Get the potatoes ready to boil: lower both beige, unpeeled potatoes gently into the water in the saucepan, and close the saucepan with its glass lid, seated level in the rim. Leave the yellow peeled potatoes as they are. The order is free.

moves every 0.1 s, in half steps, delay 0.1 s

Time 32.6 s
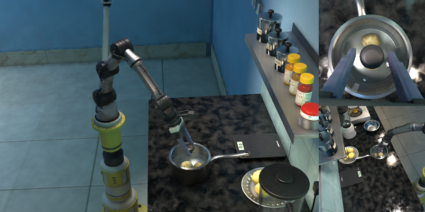C534 R525780574542590488472500404070e457683626

hold
hold
R494492501
R489474502
R482450505
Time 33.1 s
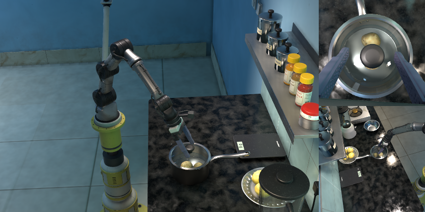C534 R523777574542590488472500404080e455682627

R476428508
R473416509
R473412509
R477424507
R482442505
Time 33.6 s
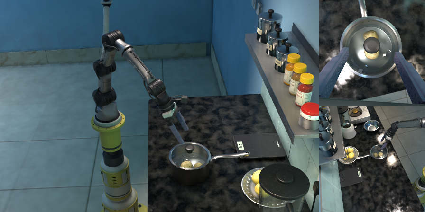C534 R517757576542590487472500404080e445675637

R491464504
R497484501
hold
hold
hold
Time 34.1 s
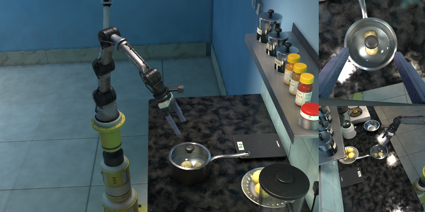C534 R515751576542590488472500404080e444674638

hold
hold
hold
hold
hold
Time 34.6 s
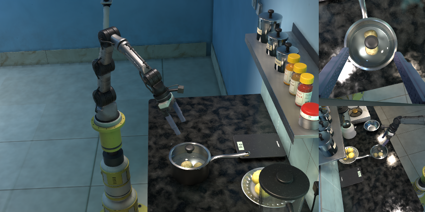C534 R515751576542590488472500404080e444674638

hold
hold
hold
hold
hold
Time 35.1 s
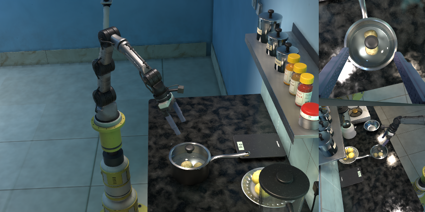C534 R515751576542590488472500404080e444674638

hold
hold
hold
hold
hold
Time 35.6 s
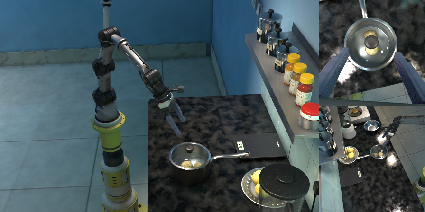C534 R515751576542590488472500404080e444674638

done
